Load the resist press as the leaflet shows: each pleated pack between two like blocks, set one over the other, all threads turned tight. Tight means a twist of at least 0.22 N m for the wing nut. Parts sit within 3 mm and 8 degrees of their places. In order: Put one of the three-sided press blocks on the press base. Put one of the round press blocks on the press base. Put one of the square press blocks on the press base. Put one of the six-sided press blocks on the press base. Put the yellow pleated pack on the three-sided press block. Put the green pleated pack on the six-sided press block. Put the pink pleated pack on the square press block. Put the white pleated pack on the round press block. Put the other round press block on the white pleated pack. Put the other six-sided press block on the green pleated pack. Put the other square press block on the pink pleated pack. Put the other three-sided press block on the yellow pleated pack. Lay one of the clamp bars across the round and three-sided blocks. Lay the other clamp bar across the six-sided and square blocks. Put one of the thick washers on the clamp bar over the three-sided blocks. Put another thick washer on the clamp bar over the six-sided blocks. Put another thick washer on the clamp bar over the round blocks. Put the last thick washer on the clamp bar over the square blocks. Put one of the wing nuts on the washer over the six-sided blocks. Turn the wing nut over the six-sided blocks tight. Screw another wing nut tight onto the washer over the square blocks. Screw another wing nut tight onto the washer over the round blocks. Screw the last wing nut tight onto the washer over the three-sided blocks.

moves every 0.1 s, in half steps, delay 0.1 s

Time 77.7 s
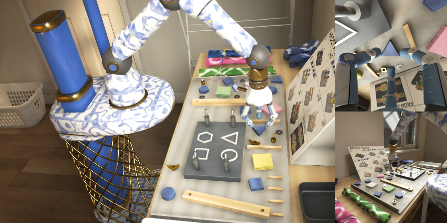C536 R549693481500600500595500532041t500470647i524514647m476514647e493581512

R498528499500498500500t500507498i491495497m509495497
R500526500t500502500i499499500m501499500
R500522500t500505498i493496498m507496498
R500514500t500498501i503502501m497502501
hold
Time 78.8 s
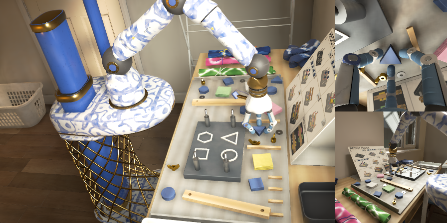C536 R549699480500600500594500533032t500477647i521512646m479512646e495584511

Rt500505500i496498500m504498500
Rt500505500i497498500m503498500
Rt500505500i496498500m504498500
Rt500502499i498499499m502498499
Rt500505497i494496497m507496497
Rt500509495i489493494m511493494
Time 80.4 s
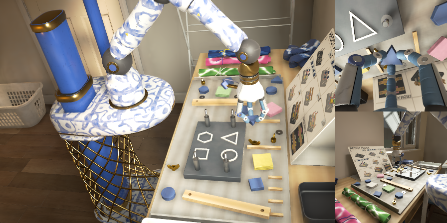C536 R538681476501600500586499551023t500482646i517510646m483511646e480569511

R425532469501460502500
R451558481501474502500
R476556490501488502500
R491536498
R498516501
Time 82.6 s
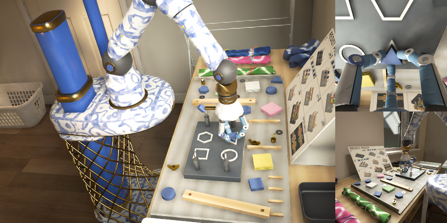C536 R523694470501600500570500572026t500480646i519511646m481512646e480571504

Rt500497500i503501500m498501500
R500498500t500491500i508504500m493504500
R500492500t500486500i512507500m488506500
R495472497t500483500i514508500m486508500
R487454489500504500500
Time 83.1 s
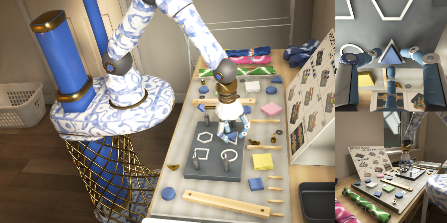C536 R523691469501600500570500572053t500466647i530517646m471517647e478570504

R465438472500512500500m494503500
R443432452500520500500
R424440436501526502500
R412454425501532502500
R406470418501534502500
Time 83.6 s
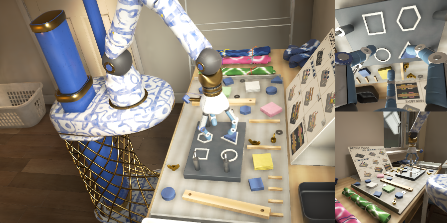C536 R507676456501600500583499556065t500459647i536521646m465520647e465562504

R402482418501534502500
R402494418500534500500
R404506419500534500500
R404518419499534502500e500518454
R407532420499532502500
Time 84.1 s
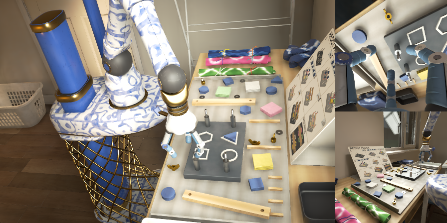C536 R481675433501600500596499527065t500459647i536521646m465520647e460564494

R420550431498528501500
R434564444500524500500
R462560467498514501500
R484548486498506501500
R495526497
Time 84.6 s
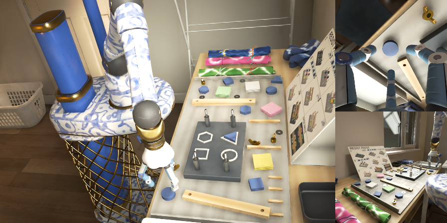C536 R467690421500600500600500510065t500459647i536521646m465520647e460572480

hold
R501500502
hold
R502502499t500503500i498499500m502499500
R506514498t500505500i496498500m504498500
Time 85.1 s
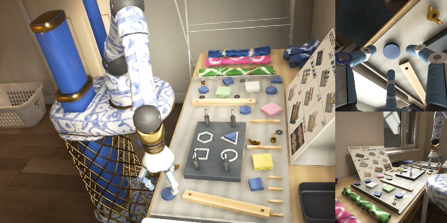C536 R467691421500600500600500510065t500460647i535520646m465520647e461573480

R508526498t500505500
R505532496t500505500i496498500m504497500
R501530498t500505500i496498500m504497500
R500524500t500505500i496498500m504497500
R500516500t500505500i496498500m504498500
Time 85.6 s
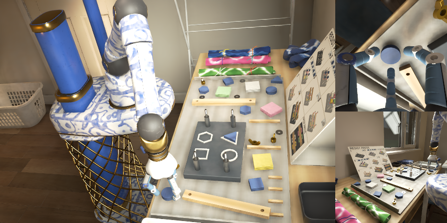C536 R468699420500600500600500510050t500468647i530517646m471516647e462577476

Rt500505500i497498500m504498500
R500502500t500505500i497498500m504498500
Rt500505500i497498500m504498500
Rt500505500i497498500m504498500
Rt500502499i499499500m502499499
Rt500506498i493496498m508496497
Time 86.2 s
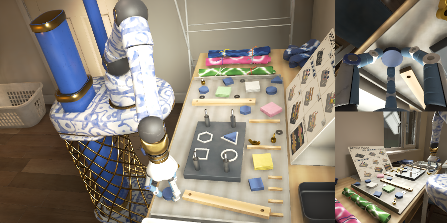C536 R468700420500600500600500510041t500474647i526515647m475514647e462577475

Rt500510496i488493495m513492494
Rt500511495i486492494m514491494
R500494500
R500486500t500510496
R501470502
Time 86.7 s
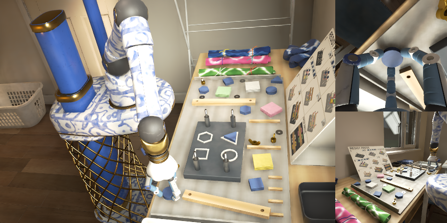C536 R468699420500600500600500510038t500475646i525515646m476514646e462577476

R505450505
R523430514
R543416525
R562418536
R577432545
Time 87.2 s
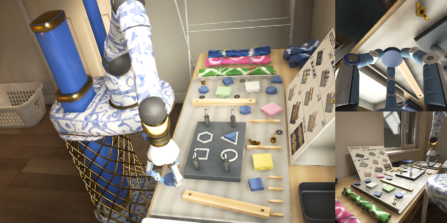C536 R474682424501600499600500510038t500475646i525515646m476514646e461567488

R591446549e522482554
R596460554
R601478557
R601496557
R597522556
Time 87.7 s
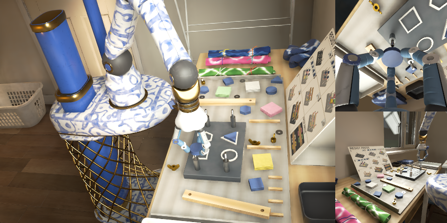C536 R499671439500600500600500510038t500475646i525515646m476514646e468565500

R589544552
R569566539
R546578524
R525568514
R508548506
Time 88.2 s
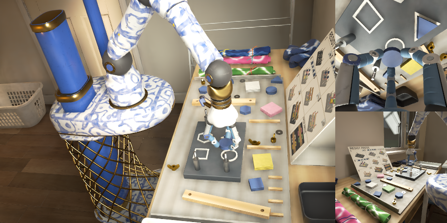C536 R518686449499600500600501510038t500475646i525515646m476514646e480573499

R501526502
hold
hold
hold
hold
R499504498
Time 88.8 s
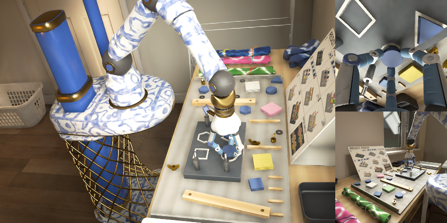C536 R518691450500600500600500510038t500475646i525515646m476514646e481575498

R499506496
R499508496
R499506498
R500508500
R500508500
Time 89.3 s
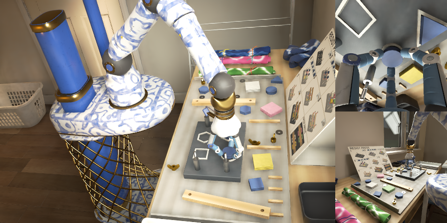C536 R518693449500600500600500510038t500475646i525515646m476514646e482576497

hold
hold
hold
R500500500t500505499i493496498m507496498
R500502500t500501500i499500500m501500500
Rt500499500i501501500m499500500
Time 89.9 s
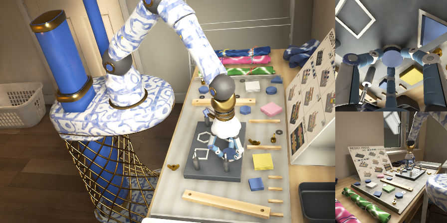C536 R518694449500600500600500510039t500474646i525515646m476514646e482576497

Rt500499500i501501500m499501500
Rt500498500i502501500m499501500
Rt500497500i502501500m498501500
R500496500t500492500i506503500m494503500
R500490500t500492500
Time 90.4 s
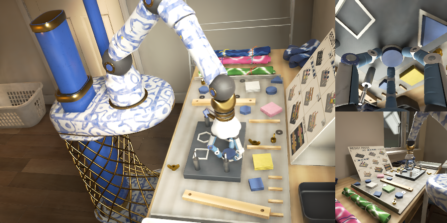C536 R518694449500600500600500510048t500469647i529517646m473516647e482576497

R500474500i503501500
R501456496
R506432486m499501500
R515416471500502500500
R530426444500506500500
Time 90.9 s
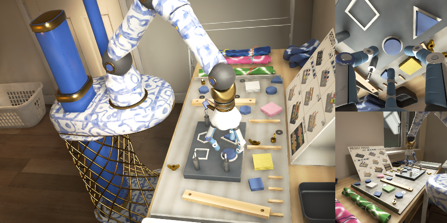C536 R520679446500600500600500509057t500464647i532518646m468518647e478572499

R542452420500508500500e528538465
R549498407500506500500
R551536409500506500500
R543564423500506500500
R532574445
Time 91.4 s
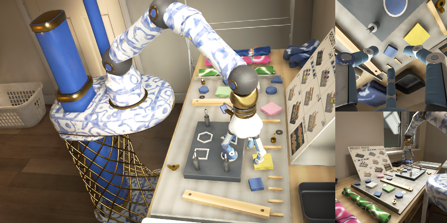C536 R532680424499600501600501503057t500464647i532518646m468518647e487590485

R518564468498502499500
R506548484
R503526495
hold
hold
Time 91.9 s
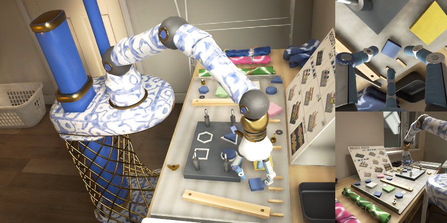C536 R535691419500600500600500502057t500464647i532518646m468518647e490598480

hold
R501516502
R502528501500498500500
R502532501
R502530499
R500524500
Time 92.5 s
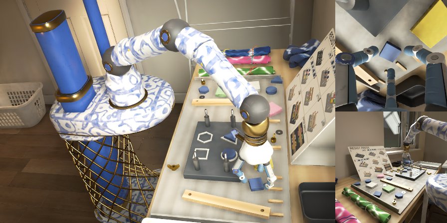C536 R535696420500600500600500503057t500464647i532518646m468518647e491601479

R500518500
hold
hold
hold
hold
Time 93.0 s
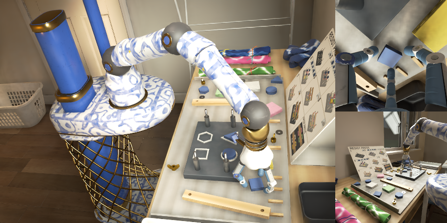C536 R535699420500600500600500503057t500464647i532518646m468518647e491602479

Rt500503500i498499500m503499500
Rt500509500i493496500m508496500
Rt500511500i490494500m510494500
Rt500502499i497499499m503498499
Rt500505498i493496498m507496497
Rt500509496i488494495m512493494
Rt500511497i486492495m514492495
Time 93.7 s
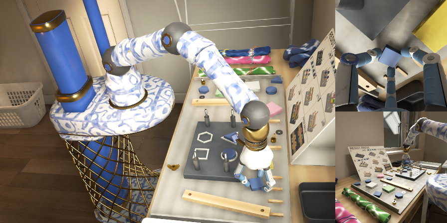C536 R535699420500600500600500503041t500472646i526514646m475514646e491602479

R500496500i487493495
R500488500t500506498i486494495m513495496
R498466501m514496495
R495440504500502500500i486495495
R485414513500504500500
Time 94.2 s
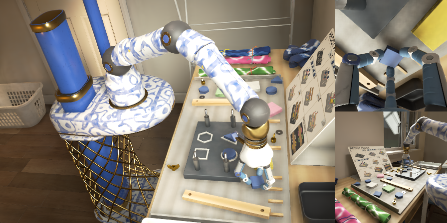C536 R535694420500600500600500503037t500476645i525513646m476512646e490598480

R472398527500506500500
R451402547500510500500
R431424565502514501500e455404567
R414458578502516501500i486496495m514496495e451412570
R408492584502518501500
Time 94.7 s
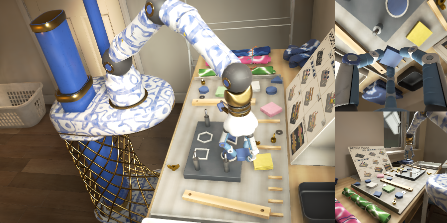C536 R523672431501600499600499494037t500476645i525513646m476512646e479574495

R408524586502520501500
R415548582501518502500t500505498i485497495m515497495
R427566571501514502500
R439572557502512501500
R460564534502508501500
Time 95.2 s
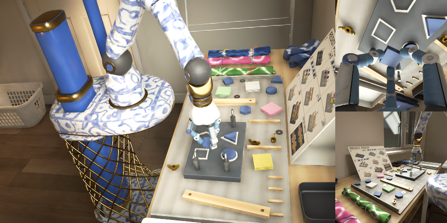C536 R500682452501600499598499478037t500476645i525514646m476513646e470565504

R480550516501504502500m515497495
R494528508t500504499
hold
hold
hold
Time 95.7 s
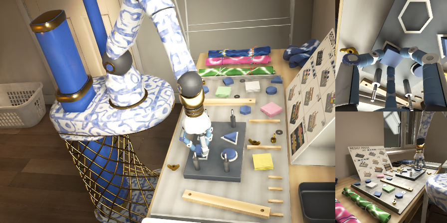C536 R496691456500600500597500475037t500476645i525514646m476513646e472566502

R498502499499502496500
R496506499496504493500
R496508499t500503499m516498495
R500506500i485497495
R500508500499500498500
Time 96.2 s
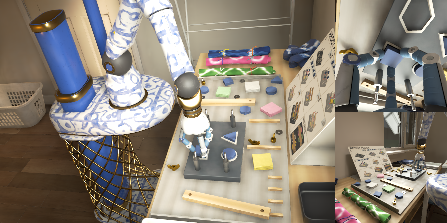C536 R495692455503600498596496473037t500476645i525514646m476514646e471566501

R500508500
Ri485498495
Rm515498495
hold
hold
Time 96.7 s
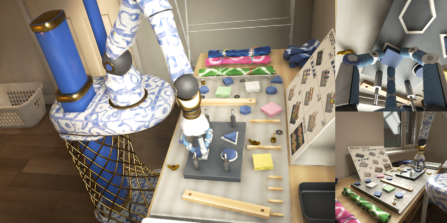C536 R496693455504600498596495473037t500476645i525514646m476514646e471566501

R500498500t500502499
R500494500i484498495
hold
hold
R500504500
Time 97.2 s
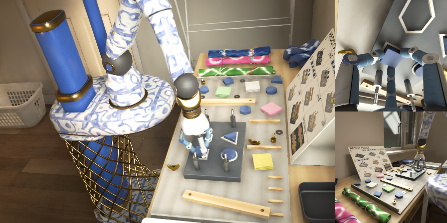C536 R496693455504600498596496474037t500476645i525514646m476514646e470566501

R500508500
hold
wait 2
R500502500t500501500i492499498m508499498
Rt500500501i499500500m501500500
Rt500499500i501500500m499500500
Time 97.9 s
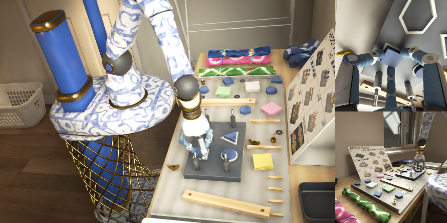C536 R496694455504600498596496473038t500476645i525514646m476514646e471566501

Rt500498500i501501500m499501500
Rt500497500i501501500m499501500
Rt500497500i502502500m498502500
R500498500t500490500i508505500m492505500
R500492500t500489501i509506500m492505500
R501474502t500491501i505504500
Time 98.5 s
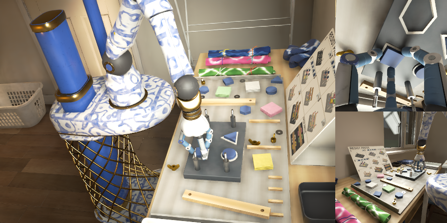C536 R496694455504600498596496473052t500468646i531517646m470517647e471566501

R501456510t500495501i501501500
R503438532501498502500
R505428555501496502500
R510432580501494502500
R511444599501492502500
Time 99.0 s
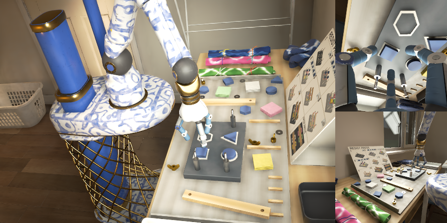C536 R496679464504600498597496475063t500461647i534520646m466520647e460557514

R515458610502492501500
R514470615502492501500
R514480617502492501500
R515488618502492501500
R515496620502492501500
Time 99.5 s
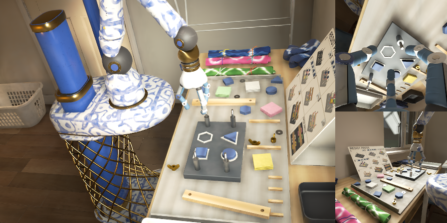C536 R500670494503600498598497483063t500461647i534520646m466520647e444552524

R515502620502492501500
R515508620502490501500
R515512620502490501500
R515520618502492501500
R514526617504492501500
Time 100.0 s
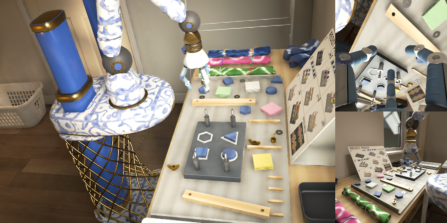C536 R503672526501600498600498491063t500461647i534520646m466520647e445552529

R514534617504492501500
R513544613502492501500
R513556598502492501500e560524551
R510562578504494501500
R505558548504496499500
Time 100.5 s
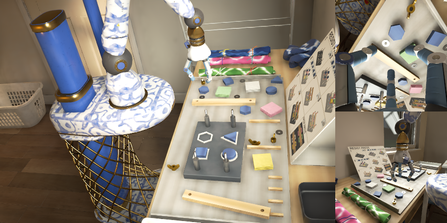C536 R506683554500600499600500498063t500461647i534520646m466520647e460558541

R502546522
R500524508
hold
hold
R500500500
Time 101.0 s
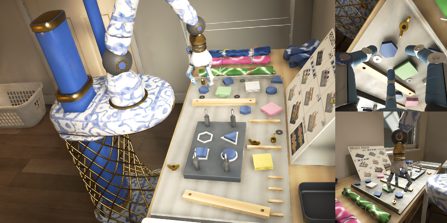C536 R507691559500600500600500499063t500461647i534520646m466520647e464560544

R500502500500498500500
R495504497500496500500
R490506494500496500500
R492504494500496500500
hold
